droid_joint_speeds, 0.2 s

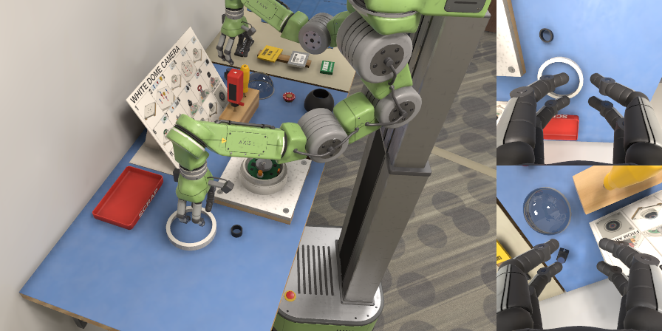R joints 29 -32 82 61 124 144 44, 396 -367 166, 0 1 -100, 64 77 1, 52, tips 19 -34 146, 18 34 146, -18 33 146, -18 -34 147. L joints 20 -28 81 58 56 -143 -69, 434 326 169, 0 0 -100, 26 97 0, 27, tips 19 22 147, 18 -22 146, -18 -21 146, -18 22 147. Torso joints 833. Base. Camera 292 990 1042, 2 -69 -72, -100 -5 2

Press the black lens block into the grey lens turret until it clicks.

[0.45, 0.64, -0.69, -0.16, 0.30, -0.40, 0.39, 0.59, 0.000, 0.000, 0.000, 0.000, 0.000, 0.000, 0.000, 0.000, 0.000, 0.000, 0.000, 0.000, 0.00, 0.00, 0.00, 0.00, 0.00, 0.00, 0.00, 0.78, 0.000, 0.000, 0.000, 0.000, 0.000, 0.000, 0.000, 0.000, 0.000, 0.000, 0.000, 0.000, 0.000, 0.000, 0.000, 0.00]
